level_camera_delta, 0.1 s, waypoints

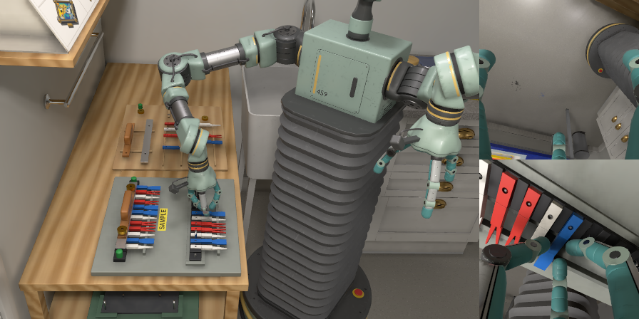R -33 966 1124, 17 98 -4, -5 5 100, 20, tips 0 -20 147, 14 10 145, -14 9 146. L 391 558 755, 0 100 0, -81 0 59, 142, tips 0 82 147, 71 -41 147, -71 -41 147. Base. Camera 1818, 4 57 82, 100 -7 0

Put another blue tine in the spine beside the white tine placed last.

R498477506501500500501t500499500i500500500m500500500 L500500501 B500500500
